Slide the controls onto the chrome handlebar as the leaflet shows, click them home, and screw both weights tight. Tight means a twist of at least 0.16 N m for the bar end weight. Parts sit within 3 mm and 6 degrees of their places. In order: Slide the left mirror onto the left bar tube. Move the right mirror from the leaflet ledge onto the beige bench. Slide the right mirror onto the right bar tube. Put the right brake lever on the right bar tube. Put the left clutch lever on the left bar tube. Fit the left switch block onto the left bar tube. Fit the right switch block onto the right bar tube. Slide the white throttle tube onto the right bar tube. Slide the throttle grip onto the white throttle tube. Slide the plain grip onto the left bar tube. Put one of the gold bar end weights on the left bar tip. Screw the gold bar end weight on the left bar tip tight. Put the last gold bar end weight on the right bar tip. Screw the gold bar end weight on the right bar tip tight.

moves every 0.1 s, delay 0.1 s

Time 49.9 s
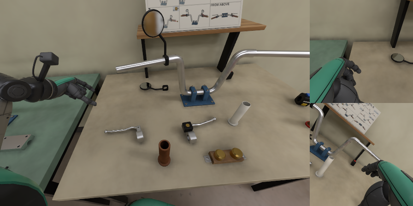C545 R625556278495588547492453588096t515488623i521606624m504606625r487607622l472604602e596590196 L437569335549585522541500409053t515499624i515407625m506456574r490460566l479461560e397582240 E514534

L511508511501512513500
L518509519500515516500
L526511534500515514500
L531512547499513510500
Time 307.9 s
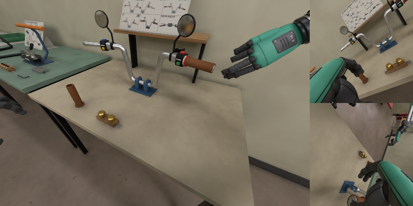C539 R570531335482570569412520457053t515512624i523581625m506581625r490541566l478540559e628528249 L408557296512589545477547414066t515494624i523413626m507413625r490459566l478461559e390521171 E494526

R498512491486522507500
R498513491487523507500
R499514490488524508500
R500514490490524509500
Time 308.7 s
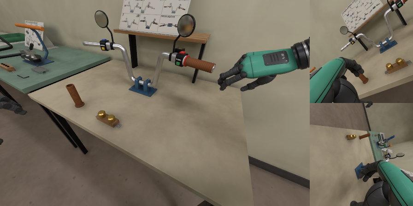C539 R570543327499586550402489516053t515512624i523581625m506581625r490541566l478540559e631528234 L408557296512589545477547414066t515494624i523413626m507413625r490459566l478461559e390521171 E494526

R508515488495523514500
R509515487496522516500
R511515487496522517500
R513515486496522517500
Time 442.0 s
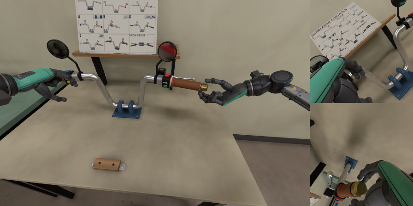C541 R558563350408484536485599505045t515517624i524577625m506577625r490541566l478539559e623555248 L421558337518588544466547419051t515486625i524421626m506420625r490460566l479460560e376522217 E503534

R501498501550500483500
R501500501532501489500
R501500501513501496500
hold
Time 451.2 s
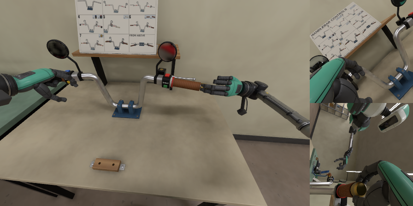C541 R558563349412512546456444430027t515524624i525566625m507566625r490543556l478542551e610560265 L421558337518588544466547419051t515486625i524421626m506420625r490460566l479460560e376522216 E503534

R500497500470500511500
R500498499477500508500
R500499499501500500500
hold
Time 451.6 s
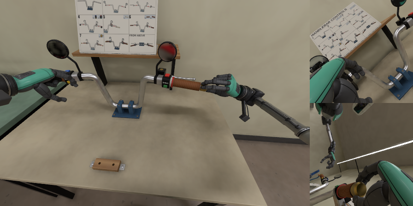C541 R558563349410515542463421450026t515524624i525566625m507566625r490543556l478542551e610562263 L421558337518588544466547419051t515486625i524421626m506420625r490460566l479460560e376522216 E503534

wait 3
Rt504529490i497487496m499487495
Rt502514497i499494499m499494498
Rt500499500i501500500m500501500
Ri501501500
Rt500499500i500502500m501502500
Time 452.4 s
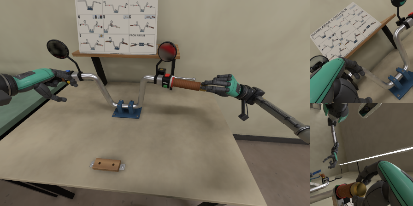C541 R558563349411514543461427444029t516523625i525566625m506567625r490543556l478542551e610562264 L421558337518588544466547419051t515486625i524421626m506420625r490460566l479460560e376522217 E503534

Rt500499500i500503500m500502500
Rt500498500i500504500m500504500
Rt500493499i500508500m500508500r500498504l500498504
Rt500495500i499507500m500507500r500499503l500499503
Rt500497500r500498507l501498506
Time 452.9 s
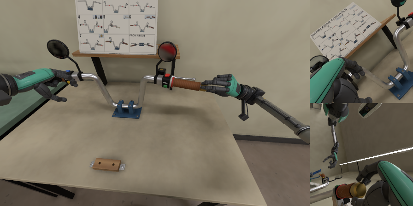C541 R558562349411514543461427443042t515517624i525574625m507574625r490542558l478541553e610562264 L421558337518588544466547419051t515486625i524421626m506420625r490460566l479460560e376522217 E503534

Rt500501500r500499504l501500503
Rr500500504l500500503
Rr500500502l500500502
Rr500500502
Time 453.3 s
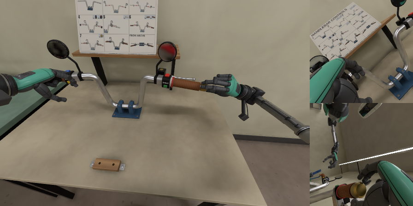C541 R558562349411514543461427444045t515517624i524577625m507577625r490541563l478540557e610562264 L421558337518588544466547419051t515486625i524421626m506420625r490460566l479460560e376522217 E503534

hold
Rr500500502l501500501
Rr500499501
Ri500499500m500499500r500499501l500499501
Rt500505500i500495500m500495500
R499499499
Ri500495500m500495500
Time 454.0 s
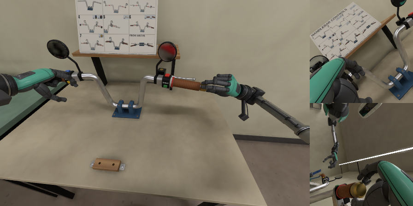C541 R558562349411514543461427443038t516520624i524573625m507573625r490540566l478539559e610562264 L421558337518588544466547419051t515486625i524421626m506420625r490460566l479460560e376522217 E503534

Rt499500500i500495500m500495500
R500500500499500500500t500499500i500495500m500495500
Ri500495500m500495500
Ri500495500m500495500
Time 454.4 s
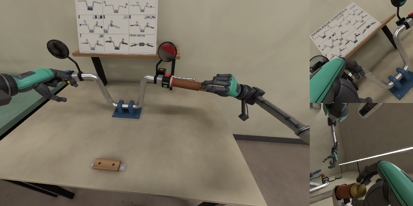C541 R557562349411515543461427444033t515519624i524567625m507568625r490540566l478539559e610562264 L421558337518588544466547419051t515486625i524421626m506420625r490460566l479460560e376522217 E503534

Ri500495500m500495500
Rt500503500i500499500m500499500
R500500500t501516497i499494498m499494497r500500498l501501499
R500500500498500500500t502527493i498488496m499488494r500500497l501501497
R500500500496500501500t503532490i497484494m499484493r500500497
R500499500494500502500r500500497l501500497
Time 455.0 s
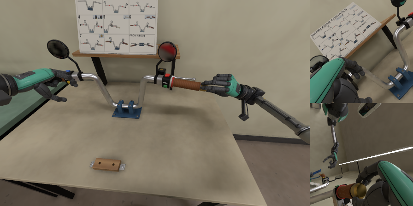C541 R557562349411515543461426445028t515522624i524564625m506565625r490540564l479539558e610562264 L421558337518588544466547419051t515486625i524421626m506420625r490460566l479460560e376522217 E503534

R501499500493500502500t503532489i497483494m499483493r500500497
R501499500493501502500m499484493r500500497l500500498
R500499500494501502500r500500497l500500498
R500499500494500502500
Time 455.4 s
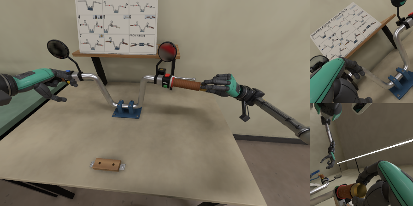C541 R557562349410516541463420452027t515522624i523563625m506564625r490540561l479540555e611562263 L421558337518588544466547419051t515486625i524421626m506420625r490460566l479460560e376522217 E503534

R501499500493500503500r500501497l500501498
hold
hold
Rr499501499l500501499
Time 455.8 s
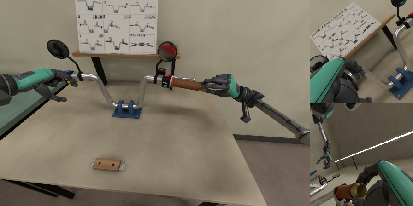C541 R557562349410516540466416458026t515522624i523563625m506564625r490541557l478541552e611563262 L421558337518588544466547419051t515486625i524421626m506420625r490460566l479460560e376522217 E503534

hold
R500500500499500500500
R501499500490500503500r500502499l500501499
R501499501478501507500
R501499501470501510500
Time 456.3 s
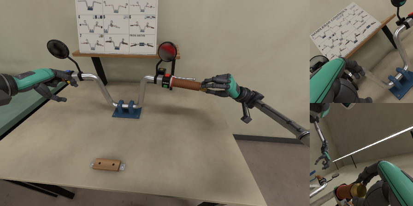C541 R557562349409517539469411466026t515522624i523563625m506564625r490542556l478542551e611563262 L421558337518588544466547419051t515486625i524421626m506420625r490460566l479460560e376522217 E503534

R501499501468501511500
R501499501468500511500
R501500501468500511500
R501500501468500511500
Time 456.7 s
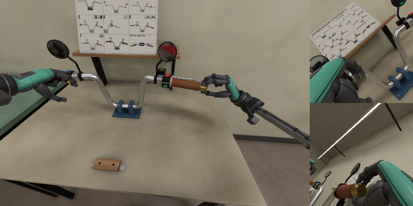C541 R557562350407518531484402509026t514522624i523563625m506564625r490543556l478542551e615564256 L421558337518588544466547419051t515486625i524421626m506420625r490460566l479460560e376522217 E503534

R501500501468501511500
R501501500468501511500
R501501500469500510500
R501501500478500507500
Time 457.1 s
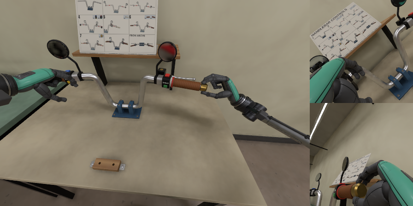C541 R558562350404515524500414551026t514522624i523563625m506564625r490543556l478542551e619562250 L421558337518588544466547419051t515486625i524421626m506420625r490460566l479460560e376522217 E503534

R501501499490500503500
hold
R500500499
Rt504529491i498485495m500485494
R500500498501500499500t501514497i499493498m500493498
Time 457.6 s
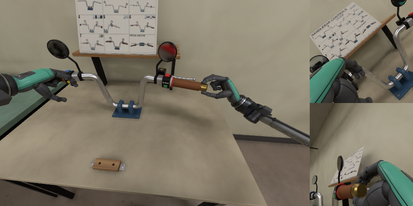C541 R558562350403513522504423563027t514522624i523564625m506564625r490543556l478542551e621560247 L421558337518588544466547419051t515486625i524421626m506420625r490460566l479460560e376522217 E503534

R500500497503500498500t500499500i500501500m499500500
R500499497504499498500m500501500
R500499498505499498500t500498500i500501500m500501500
R499499498519499493500t500498500i500501500m500501500
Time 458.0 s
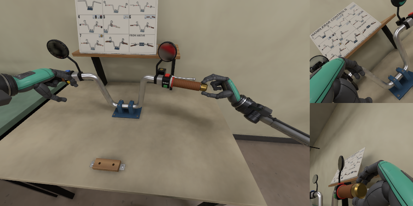C541 R558562350404514523503420561031t514521624i523566626m505567626r490543556l478542551e621560247 L421558337518588544466547419051t515486625i524421626m506420625r490460566l479460560e376522217 E503534

R499499497538500486500t500496500i500503500m500503499e489507517
R499499497550500482500t501493500i500511500m500510499r500498504l501498503
R499499498553499482500t501496500i500510500m501510499r500499503l501497504
R499500498554499482500t501500500m501506500r500498507l500499503
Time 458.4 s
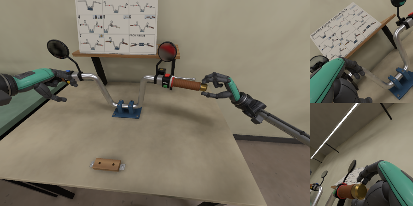C541 R558562349407519531484402512043t514515624i523573626m505574625r490542558l478541552e617562253 L421558337518588544466547419051t515486625i524421626m506420625r490460566l479460560e376522217 E503534

R499501497554499481500r500500504l500499502
R499501497554499481500r500500504l500500502
R499501498554499481500r500500502
R499502499554499481500r500500502l500500502
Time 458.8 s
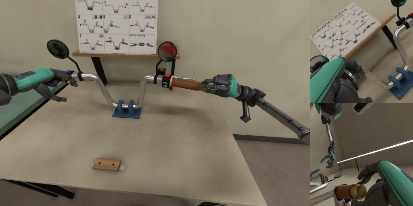C541 R557562348411515544460428443046t515516624i523577626m506577625r490541563l478540556e611563262 L421558337518588544466547419051t515486625i524421626m506420625r490460566l479460560e376522217 E503534

R500502499554499481500r500500502
R500502499554499481500l500500502
R500502500553499481500r500499501e510488494
R501502500553499481500
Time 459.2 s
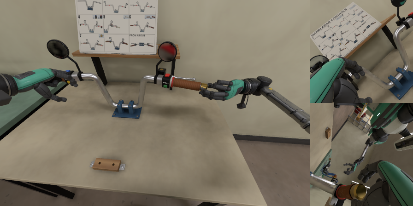C541 R557563348413501550450509414046t515517624i523577626m506577625r490541566l478540558e612558264 L421558337518588544466547419051t515486625i524421626m506420625r490460566l479460560e376522217 E503534

R501502501553499481500l501500501
R501502501554500481500
R501502501554500481500
R501501501553499481500l500499501
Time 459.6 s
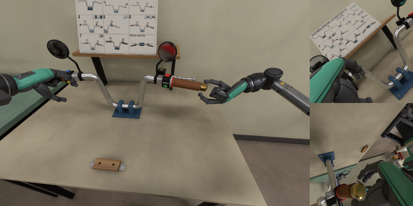C541 R558564349412490546461571442046t515517624i523577626m506577625r490540566l479540559e617556259 L421558337518588544466547419051t515486625i524421626m506420625r490460566l479460560e376522217 E503534

R501500502553499482500
R501499503553499482500
R501499502553500482500e513495473
R501499502554500482500
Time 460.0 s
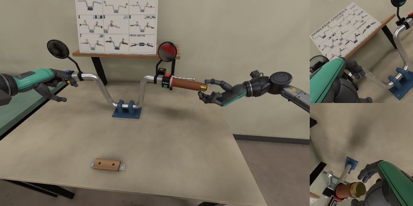C541 R558564349407484534486599509046t515517624i523577626m506577625r490540566l478539560e622555249 L421558337518588544466547419051t515486625i524421626m506420625r490460566l479460560e376522217 E503534

R502499502553500482500
R502499501538501487500
R501499500518501494500
hold
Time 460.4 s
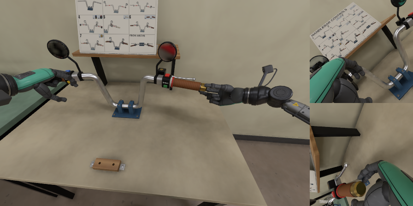C541 R558563350404487524506575565046t515517624i523577626m506577625r490540566l478539560e625556240 L421558337518588544466547419051t515486625i524421626m506420625r490460566l479460560e376522217 E503534

hold
R499501501497501502500t500501500i500498500m500499500
R499501502495501503500t500505500i500495500m500495500
R499500501494500503500i500494500
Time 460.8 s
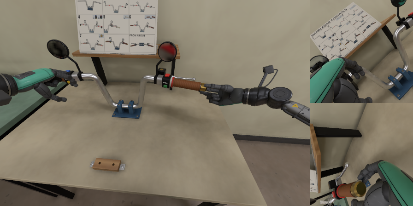C541 R558564350404486525506576565044t515517624i523576626m506577625r490540566l478539560e625556239 L421558337518588544466547419051t515486625i524421626m506420625r490460566l479460560e376522217 E503534

R500499500495500502500t500504500i500494500m500495500
R500499500496500502500t500504500i500494500m500495500
R500500500494500502500i500494500m500495500
R500501499485500505500t500504500i500494500m500495500
